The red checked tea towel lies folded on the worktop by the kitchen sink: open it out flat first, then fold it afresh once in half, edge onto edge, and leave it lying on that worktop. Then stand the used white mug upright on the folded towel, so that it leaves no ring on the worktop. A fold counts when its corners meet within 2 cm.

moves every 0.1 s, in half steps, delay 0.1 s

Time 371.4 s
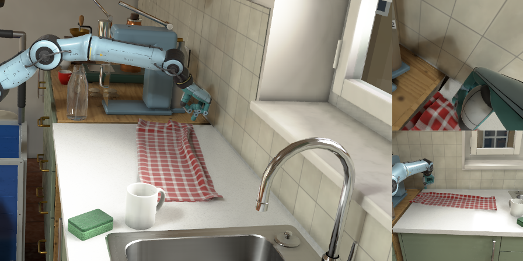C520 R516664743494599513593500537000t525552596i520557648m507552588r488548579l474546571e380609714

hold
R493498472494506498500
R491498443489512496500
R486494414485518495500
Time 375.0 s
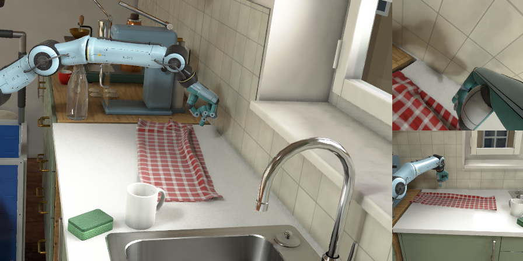C520 R523657709500600500597500524000t525552596i520557648m507552588r488548579l474546571e383612704

R496502499
hold
R495504502
R484510520
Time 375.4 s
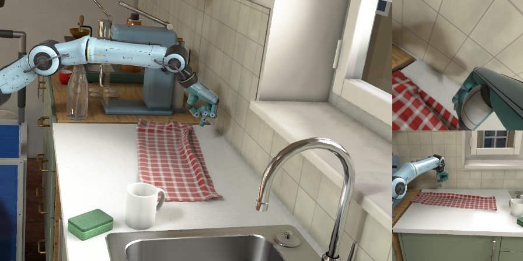C520 R523657709500600500597500524000t525552596i520557648m507552588r488548579l474546571e383612704

R470518540
R457526559
R452528568
R451532571
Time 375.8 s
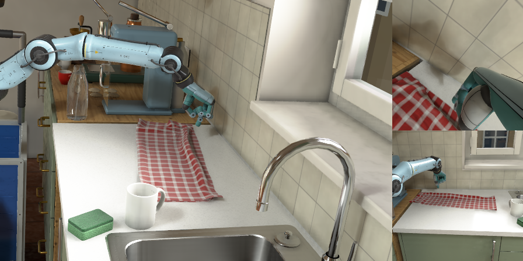C520 R518660716500600500597500524000t525552596i520557648m507552588r488548579l474546571e379608706

R451532570
R458532557
R467532543
R477532523
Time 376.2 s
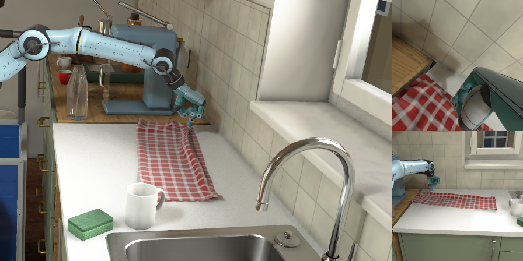C520 R511665726500600500597500524000t525552596i520557648m507552588r488548579l474546571e371601711

R483530511
R493528502
R500526500
R504522501
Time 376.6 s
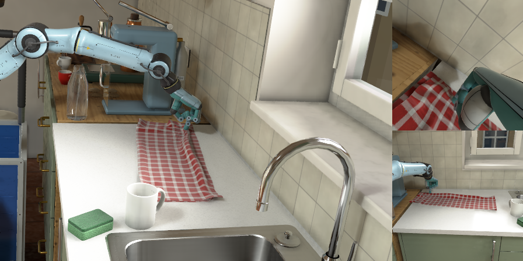C520 R510670729500600500597500524000t525552596i520557648m507552588r488548579l474546571e369600713

R504514501
R503498499
R499478496
R499462485
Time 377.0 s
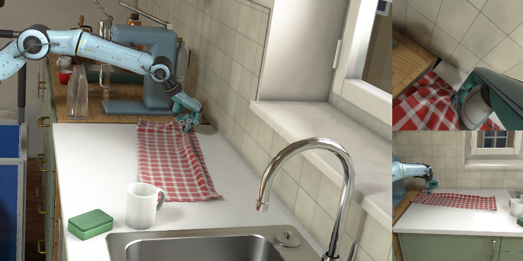C520 R510671729500600500597500524000t525552596i520557648m507552588r488548579l474546571e370601713

R501458473
R502458458
R504466453
R502476465
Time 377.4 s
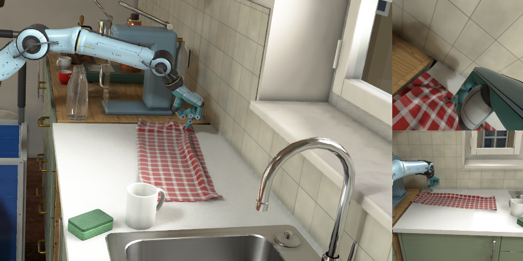C520 R511664723500600500597500524000t525552596i520557648m507552588r488548579l474546571e370601710

R501488479
hold
hold
hold
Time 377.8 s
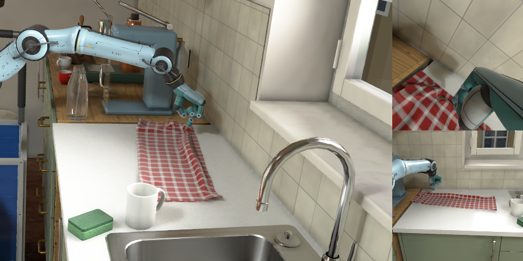C520 R512662721500600500597500524000t525552596i520557648m507552588r488548579l474546571e371601709

R498496471
R496492441
R497488408
R496488394
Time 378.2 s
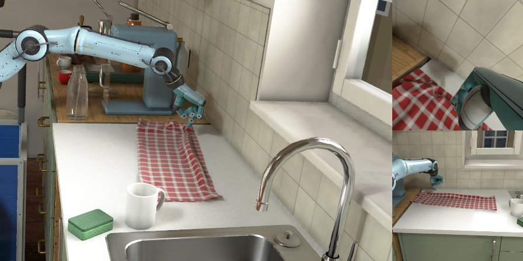C520 R512661714500600500597500524000t525552596i520557648m507552588r488548579l474546571e371601706

R496492388
R495498390
R497506397
R498514412
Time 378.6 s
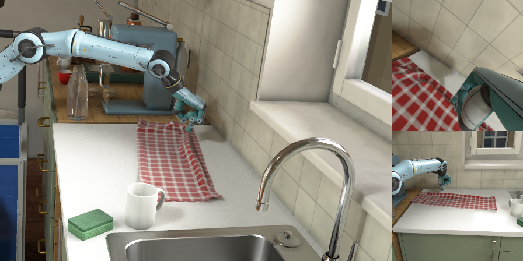C520 R511660698500600500597500524000t525552596i520557648m507552588r488548579l474546571e371602701

R495522437
R492526463
R485522482
R478518490
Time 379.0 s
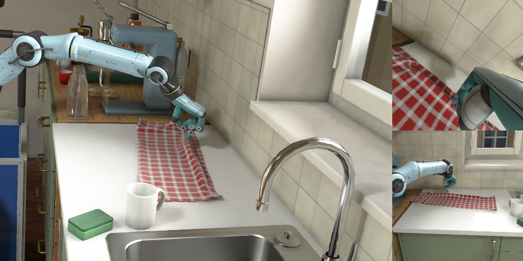C520 R511664688500600500597500524000t525552596i520557648m507552588r488548579l474546571e372603695

R476516491
R475514493e502494501
R477518494
R481524495
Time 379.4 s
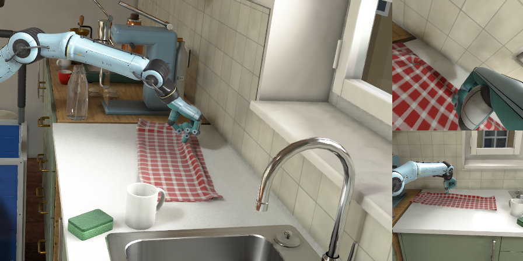C520 R507667687500600500597500524000t525552596i520557648m507552588r488548579l474546571e369600695

R486526497
R492526499
R496520501
hold
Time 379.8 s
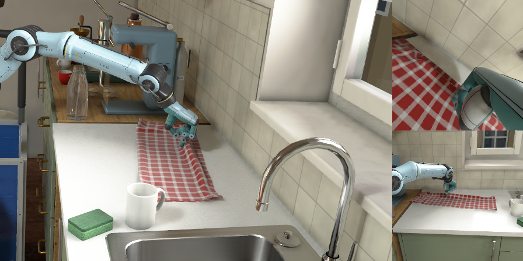C520 R506670686500600500597500524000t525552596i520557648m507552588r488548579l474546571e368599695

hold
hold
R495480496
R493460491
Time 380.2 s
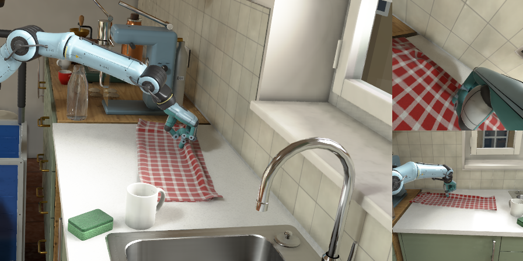C520 R506671686500600500597500524000t525552596i520557648m507552588r488548579l474546571e368599695

R493448485501506498500
R496454482499512497500
R498468482499524496500
R501476485498534493500
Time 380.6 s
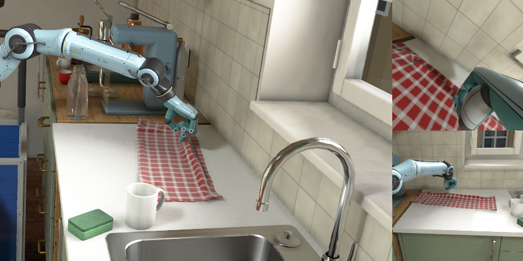C520 R505664684501600500598499520000t525552596i520557648m507552588r488548579l474546571e367598695

R501484485499542491500
R503488486499546491500
R504490484498548489500
R506490483498548489500
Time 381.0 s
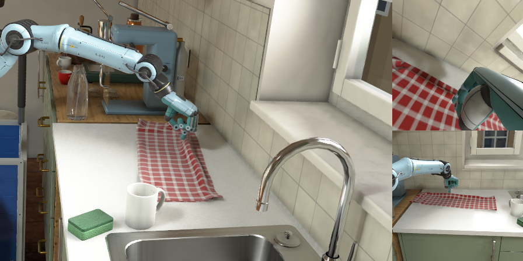C520 R506661682505600499600495494000t525552596i520557648m507552588r488548579l474546571e362595698

R506492483498548489500
R506492483497548490500
R506492483497548490500
R506494483497548490500
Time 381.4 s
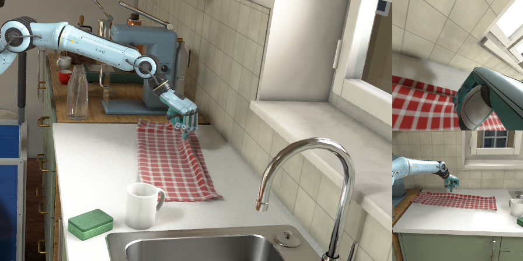C520 R508659679510599496594489467000t525552596i520557648m507552588r488548579l474546571e361594701

R508496484495548490500
R508496484493548489500
R508498484491548490500
R507502486489546490500
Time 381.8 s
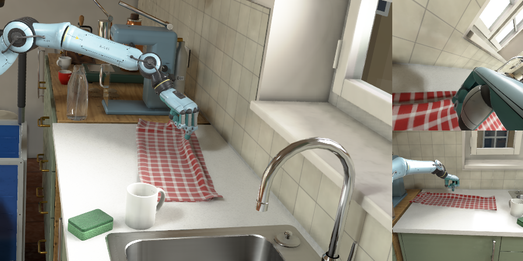C520 R510658676514599492583484447000t525552596i520557648m507552588r488548579l474546571e362594703

R508502484488548491500
R508502484488548491500
R510500484489548490500
R508504484489548490500
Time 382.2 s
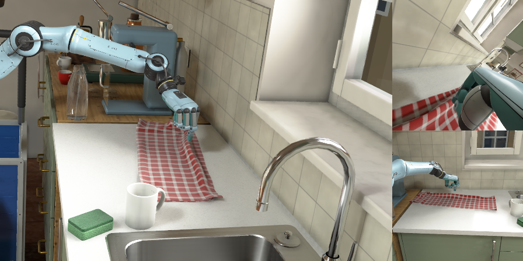C520 R511658673515597482566477428000t525552596i520557648m507552588r488548579l474546571e367597706

R508504484491548490500
R508504484490548492500
R508504484490548492500
R509504486490546492500
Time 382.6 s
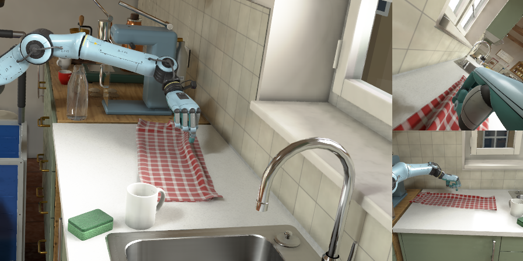C520 R513658670515595474543470415000t525552596i520557648m507552588r488548579l474546571e374604709

R507504488492540493500
R504506489493530495500
R501504492496520499500
R499502496498510499500
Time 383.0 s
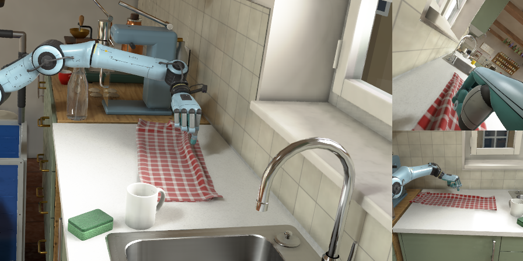C520 R515659668512594467523465409000t525552596i520557648m507552588r488548579l474546571e384613711

hold
hold
hold
hold
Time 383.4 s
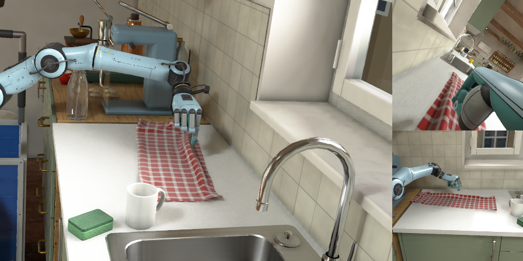C520 R515659668511593466520464409000t525552596i520557648m507552588r488548579l474546571e386615711

R498504506504488508500
R500506513508476513500
R502508518512466519500
R503508520513462522500
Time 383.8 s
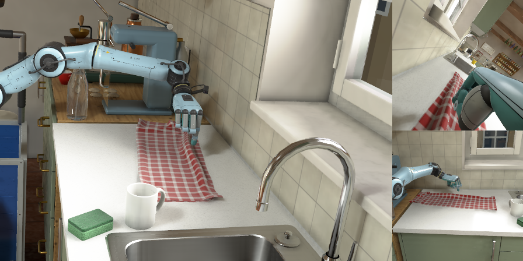C520 R515660669508595470531469410000t525552596i520557648m507552588r488548579l474546571e384613711

R503510520515462523500
R503512520513464522500
R500516517512472515500
R496522516507484509500
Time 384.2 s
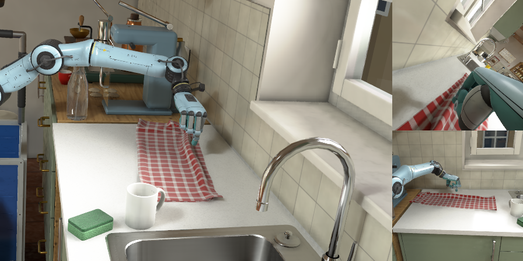C520 R516661673502598478552480417000t525552596i520557648m507552588r488548579l474546571e383612709

R493528512
R490530509
R490530505
R491528501
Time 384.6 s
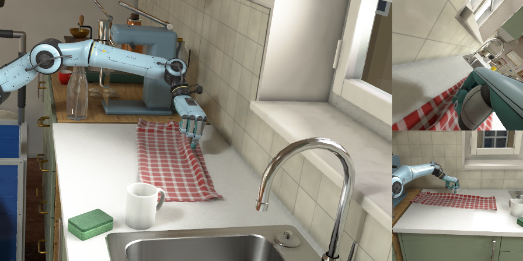C520 R515666675501598480554483418000t525552596i520557648m507552588r488548579l474546571e382611709

R494530498
R496528499
R498526499
R500520500
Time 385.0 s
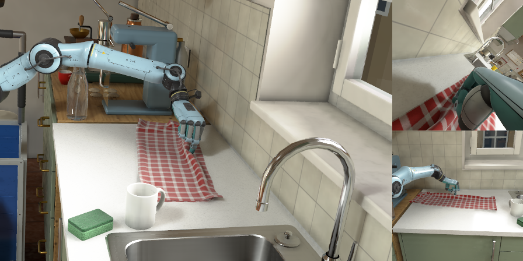C520 R515671675501598480554483418000t525552596i520557648m507552588r488548579l474546571e382611709

R500514500
hold
hold
hold
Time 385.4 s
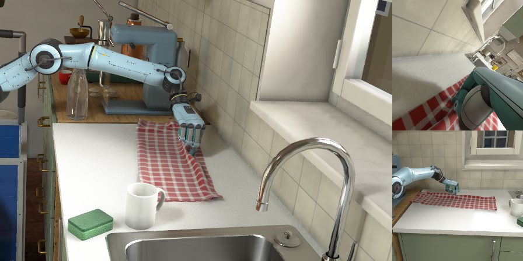C520 R515672675501598480554483418000t525552596i520557648m507552588r488548579l474546571e382612709

hold
R498500499502494501500
R502502501504490501500
R506500500504486501500
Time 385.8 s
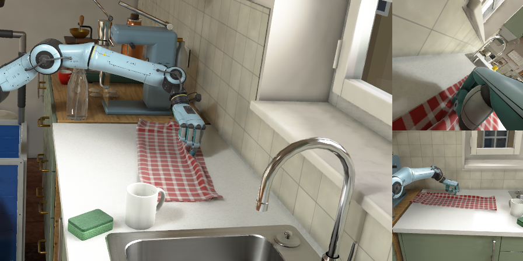C520 R515672675501598481556484419000t525552596i520557648m507552588r488548579l474546571e382611709

R513500500504486501500
R515500501502486501500
R515502499501486503500
R515502499501484503500
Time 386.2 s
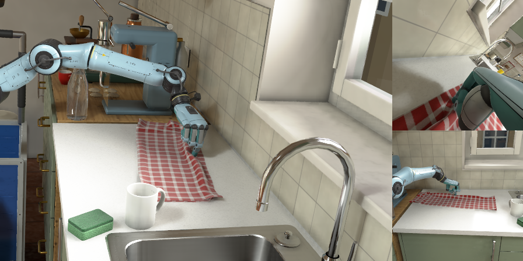C520 R518672675501598482563485423000t525552596i520557648m507552588r488548579l474546571e383612708

R517500500504484501500
R516500502504484501500
R516500502502486501500
R510500502502490501500
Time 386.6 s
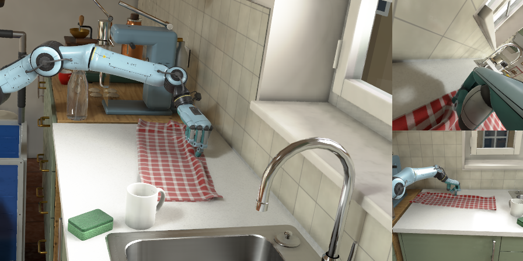C520 R521672676501599483569487429000t525552596i521557648m507552588r488548579l474546571e384613707

hold
hold
hold
hold
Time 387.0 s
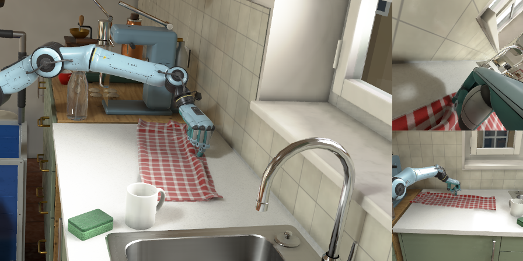C520 R522672676501599484571488431000t525552596i520557648m507552588r488548579l474546571e384613706

R502500501500494500500
R508500501500490500500
R512500502500486500500
R512502502500486500500
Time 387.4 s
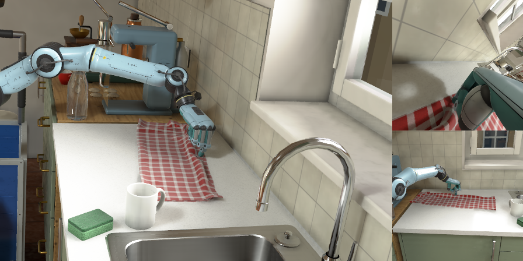C520 R523672676502599484573488433000t525552596i520557648m507552588r488548579l474546571e384614706

R508500501
R504494501
R498482499
R496468501
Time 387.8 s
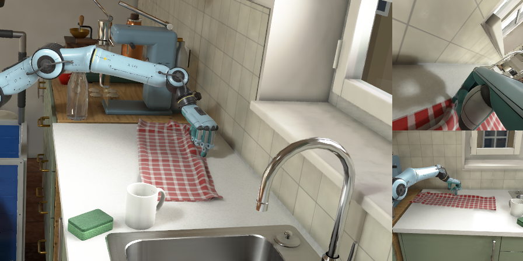C520 R525672676502599484577488437000t525552596i520557648m507552588r488548579l474546571e385614706

R494458504502496501500
R493452508503494503500
R491450512504492506500
R489450513506492506500
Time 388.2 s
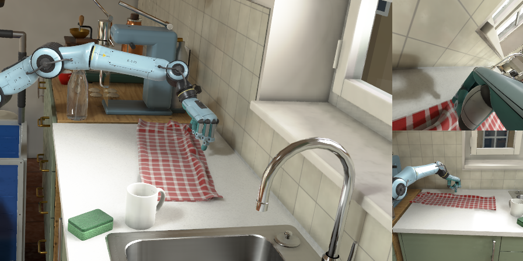C520 R524665677502599485578489438000t525552596i520557648m507552588r488548579l474546571e385614706

R491466512
R494482506503496503500
hold
hold
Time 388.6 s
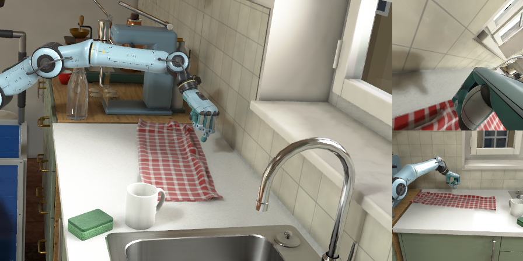C520 R523660679499599487580493441000t525552596i520557648m507552588r488548579l474546571e385614705

hold
R482512515502490501500
R467524526504480499500
R464534529504480499500
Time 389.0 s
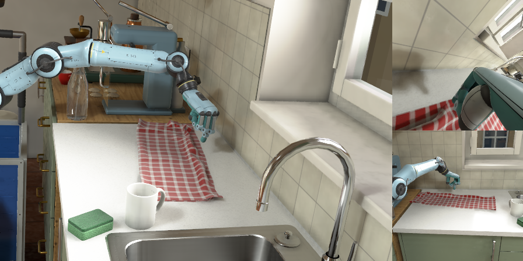C520 R522661681499599488583494444000t525552596i520557648m507552588r488548579l474546571e382611706

R472536520504486499500
R483540507
R485538499
R490536498
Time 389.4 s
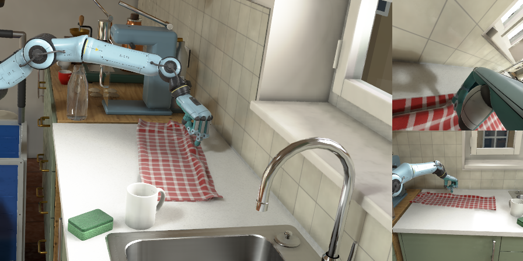C520 R518666683500599490586495449000t525552596i520557648m507552588r488548579l474546571e378607706

R494532498
R502524501
R508520501
R512514502
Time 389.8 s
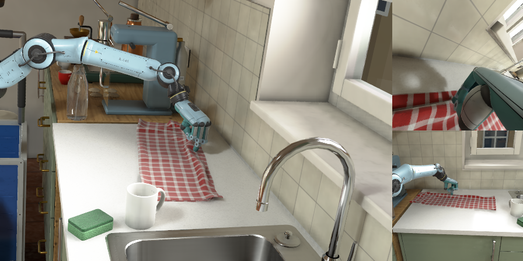C520 R518672683500599490586495449000t525552596i520557648m507552588r488548579l474546571e378607706

R516506504
R516494504
R514484503
R509468505
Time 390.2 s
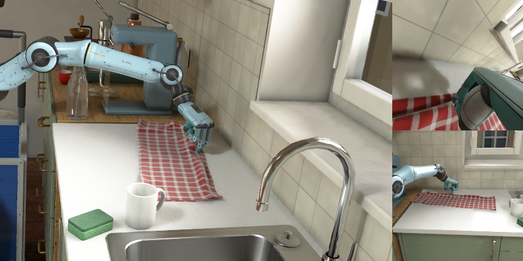C520 R521672684500599490586495449000t525552596i520557648m507552588r488548579l474546571e381610706

R502450507
R497442514
R493444519
R494458517
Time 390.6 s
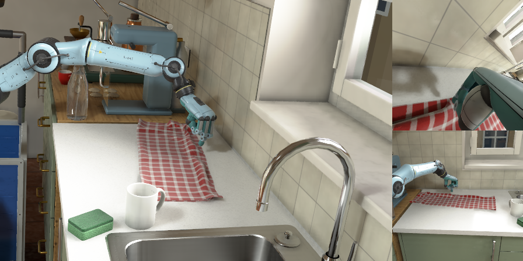C520 R522663685500599490586495449000t525552596i520557648m507552588r488548579l474546571e381610706

hold
hold
hold
hold
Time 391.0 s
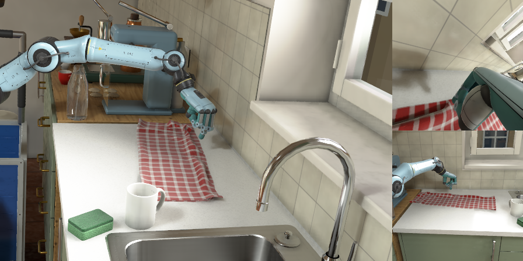C520 R522660687500599490586495449000t525552596i520557648m507552588r488548579l474546571e381610707

R487516506501492498500
R479530511503486499500
R475538510503486499500
R477538504503490499500
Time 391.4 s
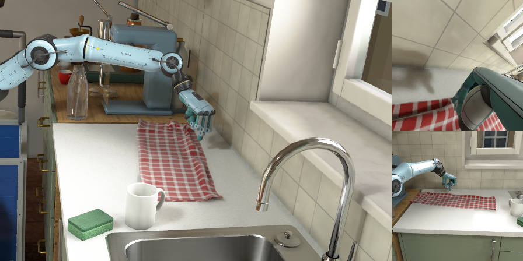C520 R520664688501600491589495454000t525552596i520557648m507552588r488548579l474546571e378607707

R477534498
R476528496
R482526496
R490526498
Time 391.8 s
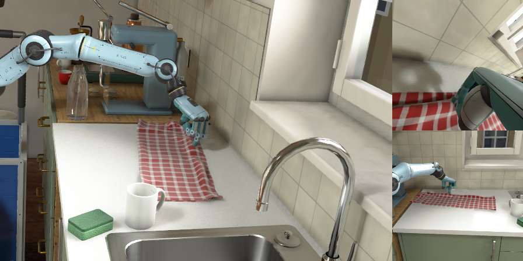C520 R517669688502600491590495456000t525552596i520557648m507552588r488548579l474546571e374604706

R498526499
R504520499
R512512502
R516506504
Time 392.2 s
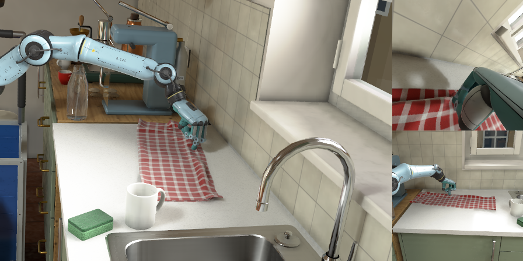C520 R517672688501600491590495456000t525552596i520557648m507552588r488548579l474546571e375605706

R519504505
R520498503
R516488502
R509476503
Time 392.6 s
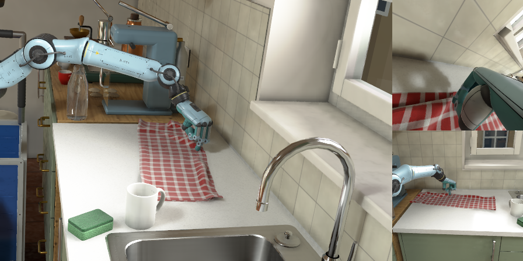C520 R520672688501600491590495456000t525552596i521556648m507552588r488548579l474546571e378607707

R503458510
R500448519
R498446529
R497450533
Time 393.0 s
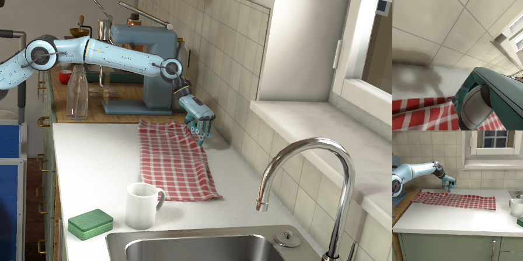C520 R522666690501600491590495456000t525552596i520557648m507552588r488548579l474546571e379608707

R495468526
hold
R496494505
hold
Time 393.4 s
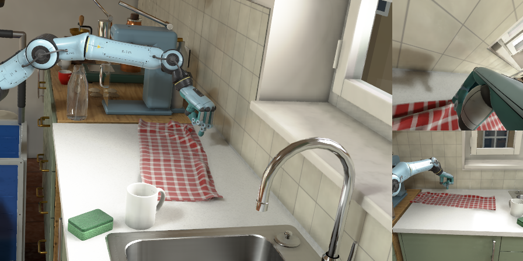C520 R521661694501600491590495456000t525552596i520557648m507552588r488548579l474546571e379608709

hold
hold
R494514506504490499500
R490528511506480500500
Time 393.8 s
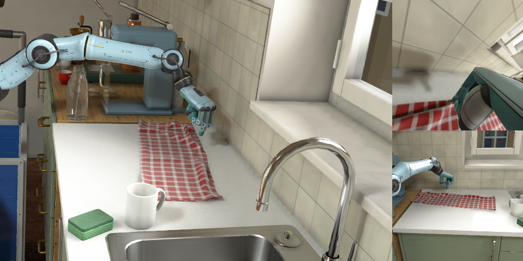C520 R521661695501600492590495457000t525552596i520557648m507552588r488548579l474546571e379607709

R487538512508480501500
R487538506506486500500
R483532500
R479526494
